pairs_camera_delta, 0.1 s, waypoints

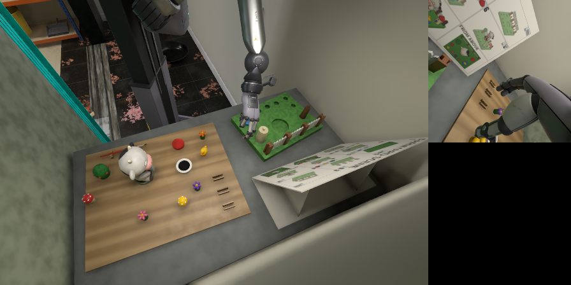R 101 -53 662, -27 57 78, 13 82 -55, 68, tips 12 -1 105, 20 79 106, 6 79 106, -8 33 55. Base. Camera 702, 1 -54 -84

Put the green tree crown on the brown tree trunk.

position x=-76 y=+13 z=-48 rotation rx=+0.0 ry=-0.2 rz=+0.2 thumb thumb_x=+0 thumb_y=+1 thumb_z=+0 index index_x=+0 index_y=+0 index_z=+0 middle middle_x=+0 middle_y=+0 middle_z=+0 ring ring_x=+0 ring_y=+0 ring_z=+0 | base forward=-1 left=+0 turn_left=+0.0
